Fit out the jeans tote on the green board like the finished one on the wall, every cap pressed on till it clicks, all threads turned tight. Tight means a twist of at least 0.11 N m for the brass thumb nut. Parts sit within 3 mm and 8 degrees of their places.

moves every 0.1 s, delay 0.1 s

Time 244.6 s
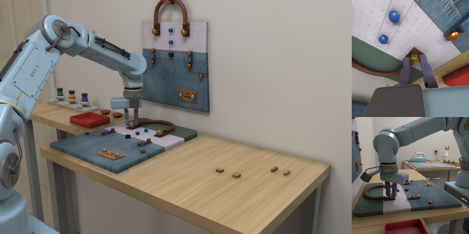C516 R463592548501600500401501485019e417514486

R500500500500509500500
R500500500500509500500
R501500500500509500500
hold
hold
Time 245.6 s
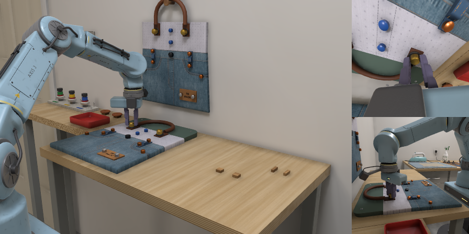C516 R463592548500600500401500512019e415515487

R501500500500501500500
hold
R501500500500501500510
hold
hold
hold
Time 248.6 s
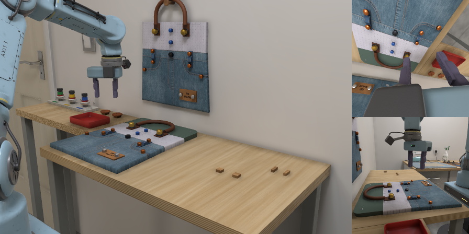C516 R450563530501600500401501515050e402491466

done
